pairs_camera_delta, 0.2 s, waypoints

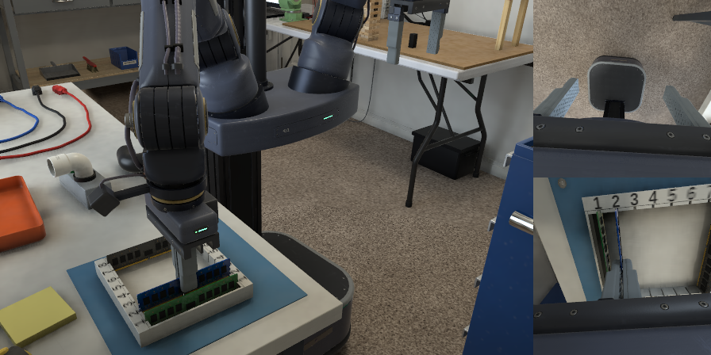R -105 133 644, 0 89 46, -56 -38 74, 2. L 267 -229 893, 0 89 46, -77 29 -57, 110. Camera 460, 0 -89 -46

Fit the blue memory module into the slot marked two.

R: position x=+0 y=+9 z=+5 rotation rx=+0.2 ry=-0.4 rz=-0.2 grip=-2 | L: position x=+0 y=+0 z=+0 rotation rx=-0.1 ry=+0.0 rz=+0.0
